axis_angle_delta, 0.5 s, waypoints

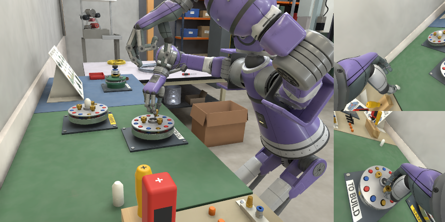R 465 -103 102, 0 -1 -100, 76 65 0, 14, tips 15 31 124, 23 61 125, 6 58 125, -10 43 56. L 556 203 342, 0 0 -100, -98 19 0, 44, tips 15 -17 124, 24 -77 126, 6 -76 125, -10 -40 66. Base. Camera 702 799 436, -28 -90 -34, -96 29 2

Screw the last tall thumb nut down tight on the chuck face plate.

right position: 0.2 0.0 -1.1; gripper: 0.0; thumb: 0.2 1.6 -0.5; index: -0.2 -1.0 -0.4; middle: 0.0 -0.6 -0.3; ring: 0.0 0.0 0.0
left position: 0.0 0.0 0.0; gripper: 4.4; thumb: 0.0 0.0 0.0; middle: 0.0 0.0 0.0; ring: 0.0 0.0 0.0
base: 0.0 0.0 0.0
